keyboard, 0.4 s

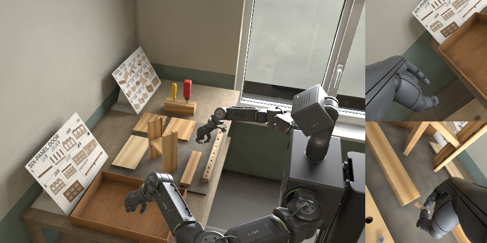R 127 1245 1528, 0 100 0, -99 0 -16, 0, tips 15 30 90, 16 46 91, 6 38 54, -8 35 48, -18 35 44. L -150 1031 882, 0 100 -1, 96 -1 -29, 14, tips 13 -21 104, 13 -58 106, 5 -36 63, -9 -34 56, -18 -33 50. Base. Camera 2134, 1 58 81, 100 -2 0

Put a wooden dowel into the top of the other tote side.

R> r12 L> x1
